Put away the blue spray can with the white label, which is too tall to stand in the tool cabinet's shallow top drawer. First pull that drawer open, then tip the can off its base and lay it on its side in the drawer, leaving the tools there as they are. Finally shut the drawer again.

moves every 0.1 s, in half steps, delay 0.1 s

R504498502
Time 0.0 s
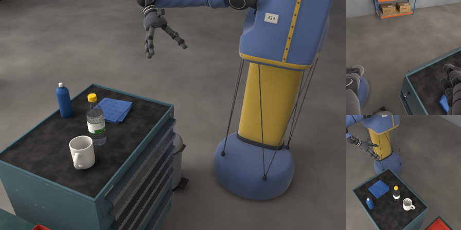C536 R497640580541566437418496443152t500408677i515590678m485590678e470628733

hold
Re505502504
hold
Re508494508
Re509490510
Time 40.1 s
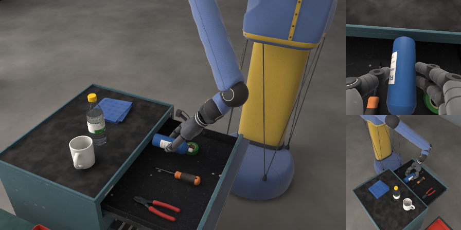C536 R504704489447581525542499591045t500465676i515531678m485532678e524561546

R502560501
R504538502e513534490
R504524502
R504512500
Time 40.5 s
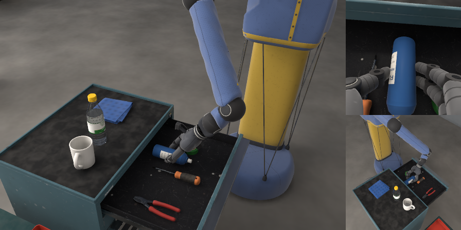C536 R503716489447581525542500591045t500465676i515531678m485532678e527572544

R504510502
hold
hold
R502504501t500511498i500491498m500492498
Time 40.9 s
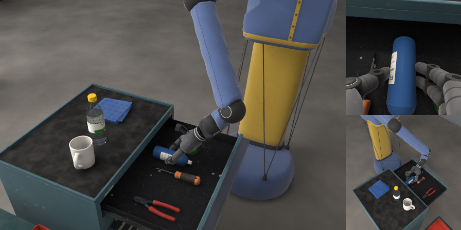C536 R504718489446581525542500591045t500465676i515532678m485532678e528573543

R502502501t500501500i500499500m500499500
Rt500498500i500501500m500501500
Rt500497500i500503500m500502500
Rt500497500i500504500m500504500
Rt500494500i500509500m500509500
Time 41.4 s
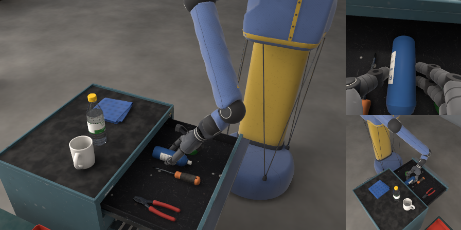C536 R504718489446581525542500591049t500462677i515533678m485533678e528574543

Rt500493500
R504492502t500495500i500505500m500505500
R504470502t500499500
R502442501t500502500
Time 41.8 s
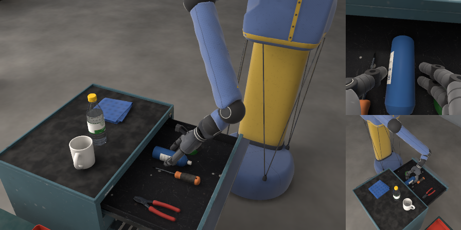C536 R504718489447581525542500591064t500455677i515541678m485541678e528574543

R504408500497498501500
R515390496495498502500
R540392478490498502500
R567414461488496503500e532448488
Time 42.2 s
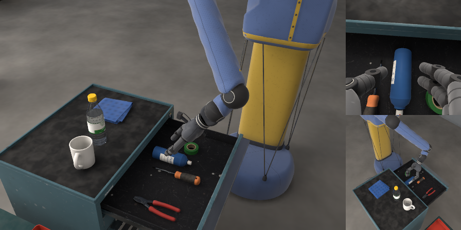C536 R505701488446581522541503591062t500457677i515541678m485541678e524559546

R588444447485496504500e555468474
R599468438485496504500
R604480436482494505500
R601480437481494505500
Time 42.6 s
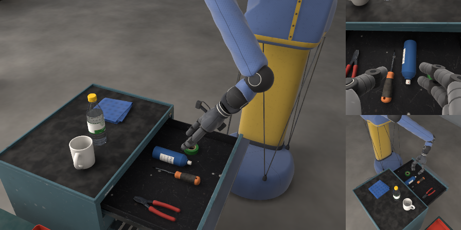C536 R522688477443581511537514592062t500457677i515541678m485541678e533550543

R603480438481494505500
R605480439480494506500e581504470
R606480437480492506500e584504471
R606480437480492506500e583508475
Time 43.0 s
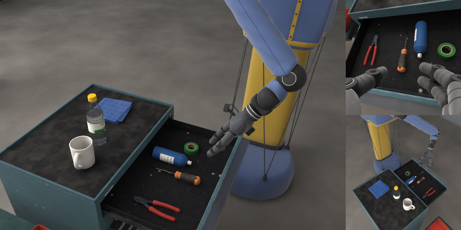C536 R544684463440580497533528590062t500457677i515541678m485541678e548550537

R603484438480492506500e585516476
R601494439481494505500e586522478
R587528446481494505500
R570564459482494505500
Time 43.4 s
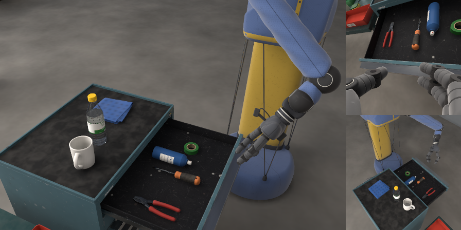C536 R569682447437575481527544586062t500457677i515541678m485541678e571554530

R537596479483494504500
R508608497486494503500
R479586513490494502500
R470556520e444566508
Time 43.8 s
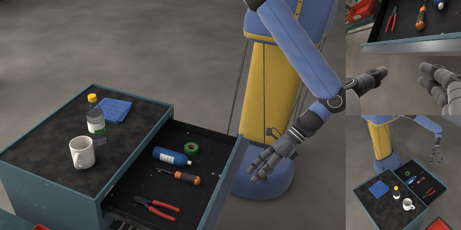C536 R576699442436572473523552582062t500457677i515541678m485541678e577568529

R476524516e441550509
R487508510498500499500e479526504
hold
R502496501
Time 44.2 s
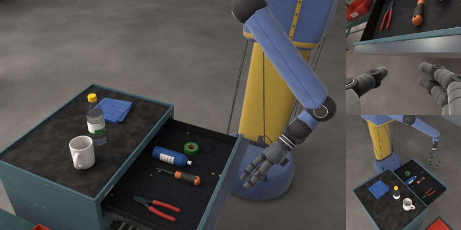C536 R571707445436571470521554581062t500457677i515541678m485541678e570575530

hold
hold
hold
R500498500
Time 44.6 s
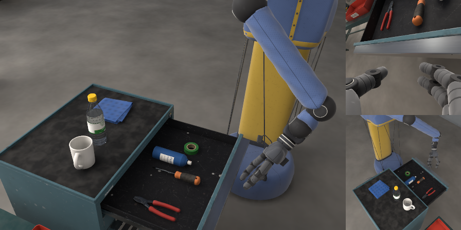C536 R571707445436571470522554581062t500457677i515541678m485541678e570576530

hold
hold
hold
R490496509t500492500i500508500m500508500
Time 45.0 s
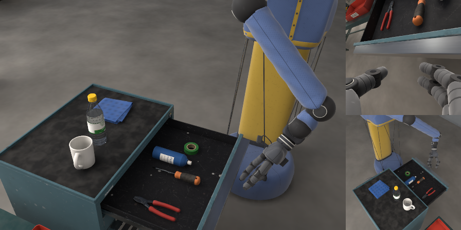C536 R571707444436571470521554581062t500457677i515541678m485541678e569576530

R474496515t500484500i500517500m500517500
R458496521t500482500i500518500m500518500
R449496526
R428496536i500514500
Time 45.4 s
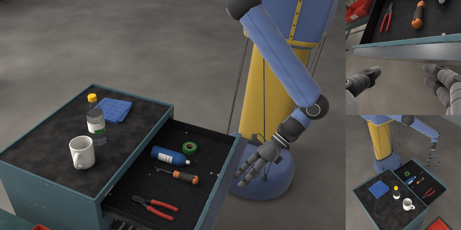C536 R565707447436571469522555581090t500441677i515551678m485557679e565574530

R411494544i500512499
R401494548i500512499e418480523
R401494548i500512499e421480527
R403494547i500506500e421480531
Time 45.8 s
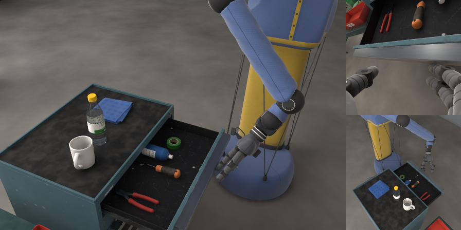C536 R547707456436571469522555581100t500438677i515561678m485560678e549569535

R405494548e425478533
R403492547i500503500
R405494548
R403492547i500500499
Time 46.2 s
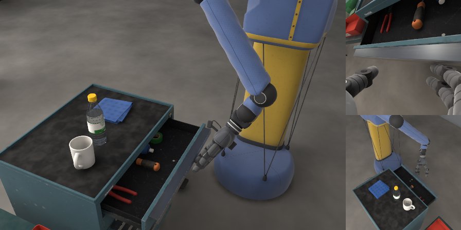C536 R524706466436571469522555581102t500438677i515564678m485560678e528563544

R403492547
R408492547i500499500e409506559
R413490545i500498500e389538574
R424490539i500497500e395552577
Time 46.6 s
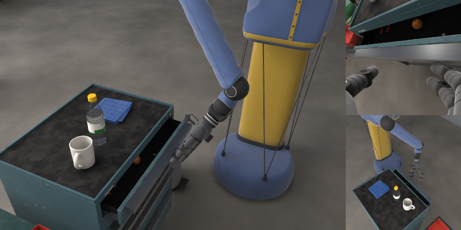C536 R504706476436571469522555580102t500438677i515565678m485560678e507564556

R434492530i500496500e413552571
R456492520i500495500e441540551
R472492514i500494500e464526532
R483496510i500497500
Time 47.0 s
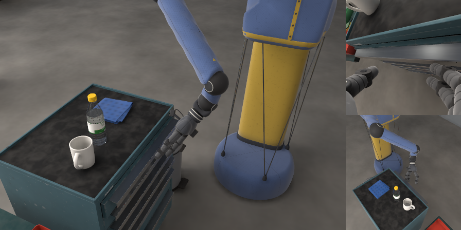C536 R493705480436571470522554581100t500438677i515561678m485560678e494572568

R485496509
R491496505i500501501
hold
hold
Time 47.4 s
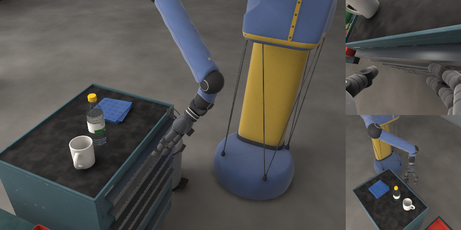C536 R491705482436571470522554581100t500438677i515560678m485560678e492572570

R524492491
R552486477
R584476462
R602464455
